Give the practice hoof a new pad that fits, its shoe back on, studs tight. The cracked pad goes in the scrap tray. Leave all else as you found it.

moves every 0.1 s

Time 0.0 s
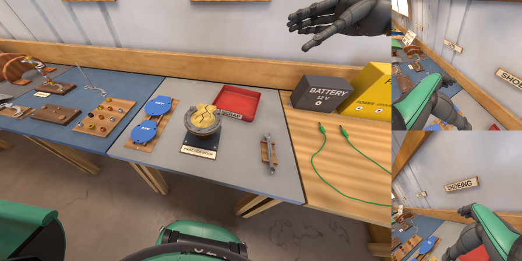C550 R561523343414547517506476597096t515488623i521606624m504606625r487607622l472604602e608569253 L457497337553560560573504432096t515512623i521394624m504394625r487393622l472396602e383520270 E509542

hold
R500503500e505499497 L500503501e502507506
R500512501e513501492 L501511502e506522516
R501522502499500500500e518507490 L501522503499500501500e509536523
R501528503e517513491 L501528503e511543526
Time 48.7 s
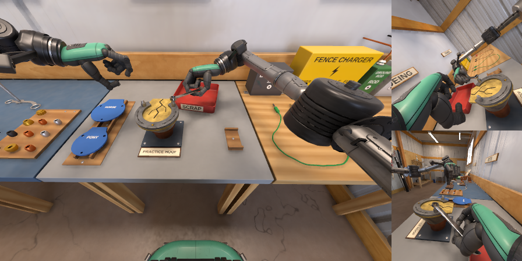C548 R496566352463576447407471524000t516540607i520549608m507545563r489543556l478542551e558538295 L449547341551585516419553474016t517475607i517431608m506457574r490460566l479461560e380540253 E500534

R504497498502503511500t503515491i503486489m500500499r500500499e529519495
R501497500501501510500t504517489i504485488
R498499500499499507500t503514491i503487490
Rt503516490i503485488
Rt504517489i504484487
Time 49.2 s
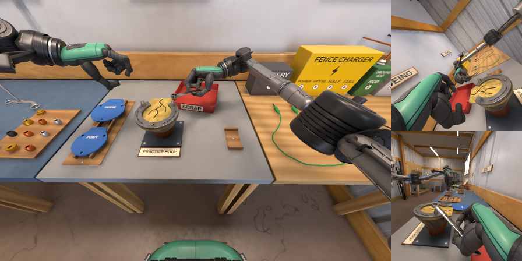C548 R495565351453571448412460525000t516540607i520549608m507545562r490543556l478542551e563543294 L449547341551585516419553474016t517475607i517431608m506457574r490460566l479461560e380540253 E500534

Rt504519487i504482485
hold
R500499500
R499496500502500498500
R499491500505501494500
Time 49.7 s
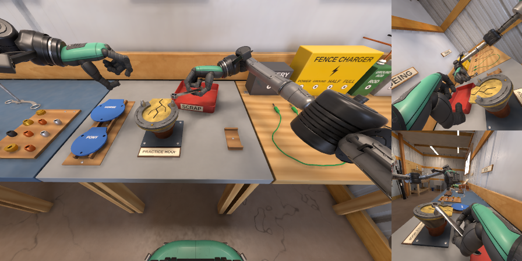C548 R495564351454573449411461524000t516540607i520549608m507545562r490543556l478542551e564543294 L449547341551585516419553474016t517475607i517431608m506457574r490460566l479461560e379540253 E500534

R502485498507501490500
R507483493509500487500
R516484486509499487500
R530491475506497491500
R542496466503495494500
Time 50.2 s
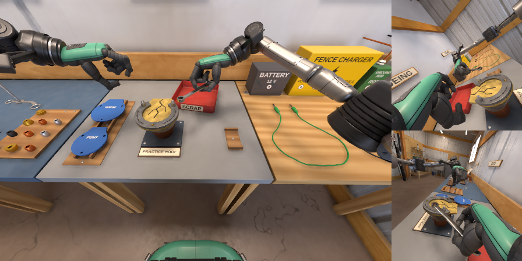C548 R505559345470586459405476518000t516540607i520549608m507545562r490543556l478542551e578538291 L449547341551585516419553474016t517475607i517431608m506457574r490460566l479461560e380540253 E500534

R547499463501494496500e552502476
R546501463501493496500e545500476
R543507465501490497500e535502479
R537515472500487497500
R525525483500483498500
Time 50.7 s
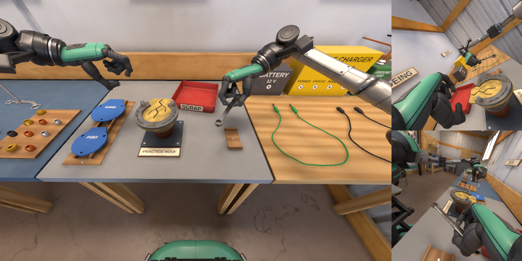C548 R526563328483589458402482502000t516540607i520549608m507545562r490543556l478542551e599539281 L449547341551585516419553474016t517475607i517431608m506457574r490460566l479461560e379540253 E500534

R514532493500480499500 L500500500
R508536499499478500500
R506535500499479500500
R506530499500482500500
R505522499500487500500e485503508
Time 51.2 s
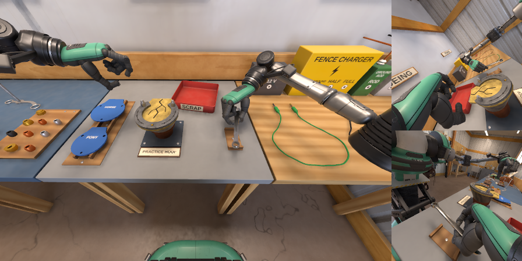C548 R531579327496589454406481471000t516540607i520549608m507545562r490543556l478542551e590545285 L449547341550585516419553474016t517475607i517431608m506457574r490460566l479461560e379540252 E500534

R503511499500493500500t504518488i504483486
hold
Rt504519487
hold
R499500501502499500500
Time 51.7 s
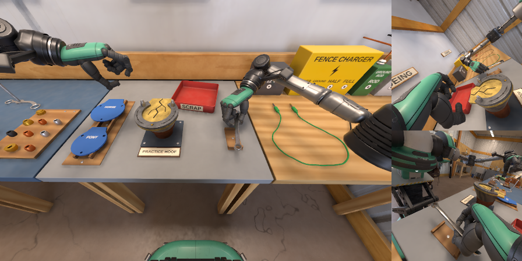C548 R532581327499589454408481465000t516540607i520549608m507545562r490543556l478542551e588545286 L449547341550585516419553474016t517475607i517431608m506457574r490460566l479461560e379540253 E500534

R498502503505497502500
R497504505509494504500
R497506506511492505500
R497509505510492505500
R498515503504493503500
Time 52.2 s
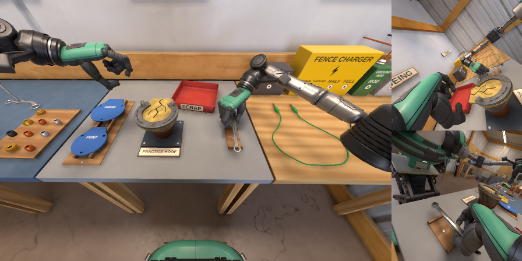C548 R530585330497595468414481452000t516540607i520549608m507545562r490543556l478542551e587546286 L449547341550585516419553474016t517475607i517431608m506457574r490460566l479461560e379540253 E500534

R498519501499495501500
R499518500497497500500
R500512500499499500500
R501506500505504500500
R502507500510509500500
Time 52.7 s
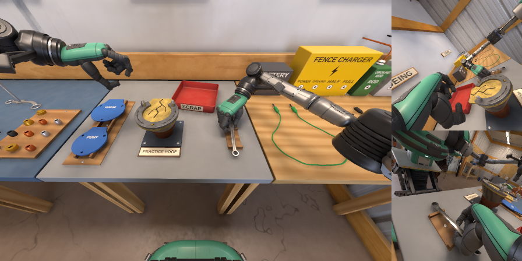C548 R530591331497595470414482451000t516541607i519549608m507545562r490543556l478542551e585548287 L449547341551585516419553474016t517475607i517431608m506457574r490460566l479461560e379540253 E500534

R504508501512511501500i504482485
R505508501513512501500t502507496i501495496m500499502r500499501l501500501e532500481
R506509501513513501500m500499503r500499503l501499502e532499479
R506509501513513501500t503511493i502490493m500499504l501499503
R506509501511511501500t504517488i504484488m500500501r500500501l500500501
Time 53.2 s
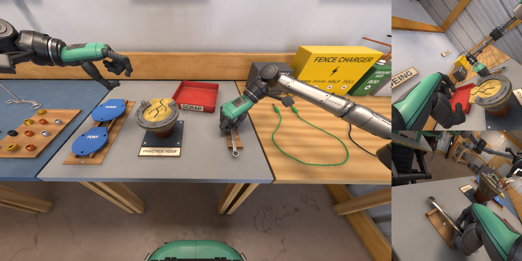C548 R530592332492600495406491466000t516542606i519551607m507544566r490542558l478541553e601547278 L449547341551585516419553474016t517475607i517431608m506457574r490460566l479461560e380540253 E500534

R505509501508508501500m500500499r500500499l500500499
Rm500501498r500501498l500501498
R504508501m500501498
hold
Rt504516489i504484489m500500498r500500498l500500499
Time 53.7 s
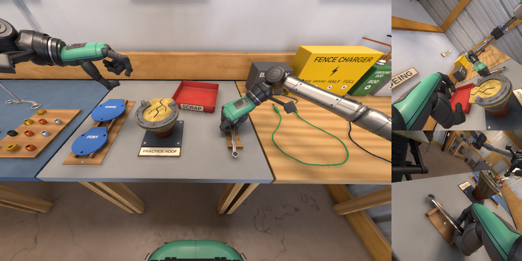C548 R531592332492600501405493470000t516542606i519552607m507545563r490543557l478542551e605547275 L449547341551585516419553474016t517475607i517431608m506457574r490460566l479461560e380540253 E500534

Rt503512492i503487492
Rt501499504i500501504m500499503r500499502l500499501
R504507501t498478512i498521511m499498509r500498507l501498506
R504506502t498464514i496537514m499499507r500498506l502497507
R504506502t497462512m500500506l501499506
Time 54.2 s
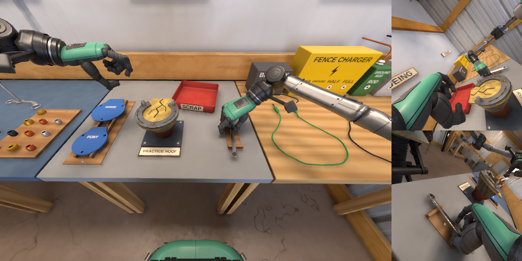C547 R531591332492600501405492470004t518537612i517570618m506543569r490541561l478539556e605547275 L449547341551585516419553474016t517475607i517431608m506457574r490460566l479461560e380540253 E500534

R504506503t495460507i498520503m500500505r500500502l500500504
R506506504499501500500t493459503i499505500r500500502l500500502
R506505505t493459500r500500502
R506504505t492462498i500499500r500500502
R506502505t489468496r500500502
